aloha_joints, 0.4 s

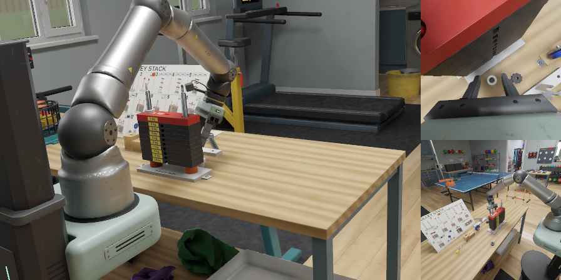R joints -17 50 -12 81 26 75 25, 554 153 865, -41 23 -88, 50 87 0, 48. Torso joints 498. Base. Camera -554 -801 1294, 74 61 -28, 61 -79 -9
[-0.297, 0.877, -0.208, 1.407, 0.462, 1.312, 0.428, 0.43, 0.498, 0.000, 0.000, 0.000]

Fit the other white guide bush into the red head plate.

[-0.313, 0.887, -0.233, 1.407, 0.483, 1.311, 0.411, 0.43, 0.499, 0.000, 0.000, 0.000]
